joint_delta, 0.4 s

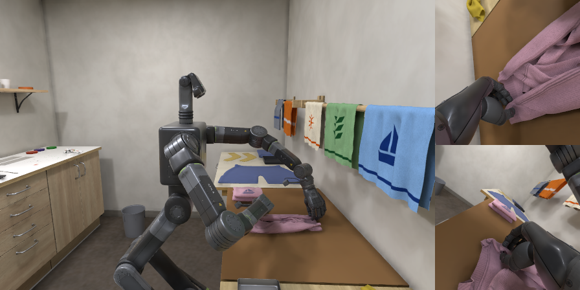R joints 38 38 -69 109 87 -35 -47, 322 30 830, 1 42 -91, 3 91 42, 14, tips 15 32 124, 21 61 125, 4 61 125, -13 62 121, -28 64 110. L joints 90 10 -123 58 -71 37 145, 589 48 827, 13 32 -94, -29 92 27, 13, tips 15 -33 124, 21 -61 125, 4 -61 126, -12 -61 122, -27 -64 109. Torso joints 322. Base. Camera 209 -1154 1390, -6 98 -18, 100 6 -1

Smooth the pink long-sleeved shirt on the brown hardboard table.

R513506497514476489538509t500496500i500505500m500505500r500505500l500504500 L502505513501512507489509t500505500i500495500m500495500r500495500l500495500 B500500500
